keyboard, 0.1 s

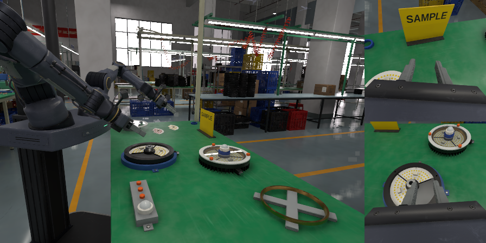R -163 238 820, 68 61 41, 51 0 -86, 35. L -48 239 1332, 80 60 -1, -2 0 -100, 44. Base. Camera 385, 1 22 97, 100 -3 0

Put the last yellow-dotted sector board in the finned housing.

R> d5 r6 s23 e4 z3 L> a6 f9 w23 q3
